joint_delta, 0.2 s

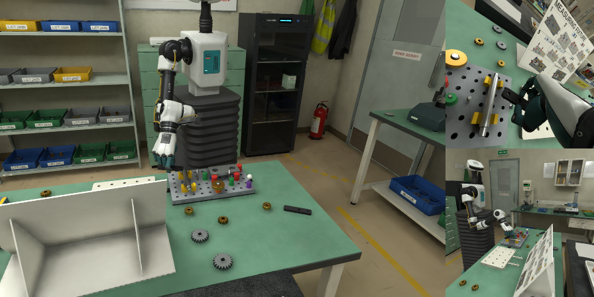R joints 11 13 113 -6 -90 30, 466 -338 85, 0 -1 -100, 86 -50 0, 9, tips 18 30 107, 19 62 109, 6 45 62, -10 43 56, -22 42 51. Torso joints 352. Base. Camera 1346 -558 624, -80 40 -45, 43 90 3

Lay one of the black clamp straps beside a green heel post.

R516409510469501394491t500507496i501491495m500500500r500500500l501500500 B500500500
